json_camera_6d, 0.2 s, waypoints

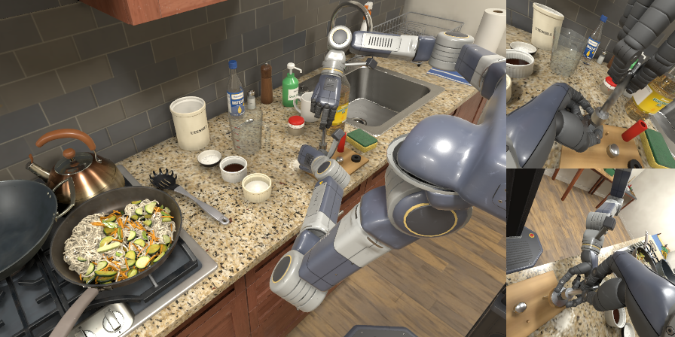R 216 -133 1035, -7 75 66, -24 63 -74, 0, tips 15 38 124, 23 47 124, 6 58 125, -10 42 56, -22 41 51. L 213 -52 1102, 50 -10 86, 83 33 -45, 18, tips 15 -24 124, 15 -70 125, 6 -43 74, -10 -40 66, -21 -39 60. Base. Camera 759, -4 -77 -64
{"right": {"position": [0.216, -0.133, 1.035], "rotation": [0.968, 0.212, -0.134, -0.240, 0.629, -0.739], "gripper": 0.000, "thumb": [0.015, 0.038, 0.124], "index": [0.023, 0.047, 0.124], "middle": [0.006, 0.058, 0.125], "ring": [-0.010, 0.042, 0.056], "little": [-0.022, 0.041, 0.051]}, "left": {"position": [0.213, -0.052, 1.102], "rotation": [0.235, -0.940, -0.247, 0.831, 0.326, -0.450], "gripper": 0.018, "thumb": [0.015, -0.024, 0.124], "index": [0.015, -0.070, 0.125], "middle": [0.006, -0.043, 0.074], "ring": [-0.010, -0.040, 0.066], "little": [-0.021, -0.039, 0.060]}, "base": [0.000, 0.000, 0.000]}

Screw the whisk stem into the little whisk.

{"right": {"position": [0.216, -0.127, 1.040], "rotation": [0.969, 0.209, -0.135, -0.239, 0.630, -0.739], "gripper": 0.000, "thumb": [0.017, 0.048, 0.121], "index": [0.022, 0.045, 0.123], "middle": [0.006, 0.050, 0.122], "ring": [-0.010, 0.043, 0.056], "little": [-0.021, 0.041, 0.052]}, "left": {"position": [0.213, -0.050, 1.103], "rotation": [0.240, -0.940, -0.243, 0.831, 0.328, -0.449], "gripper": 0.021, "thumb": [0.007, -0.021, 0.124], "index": [0.015, -0.070, 0.125], "middle": [0.006, -0.043, 0.074], "ring": [-0.010, -0.040, 0.066], "little": [-0.021, -0.039, 0.060]}, "base": [0.000, 0.000, 0.000]}
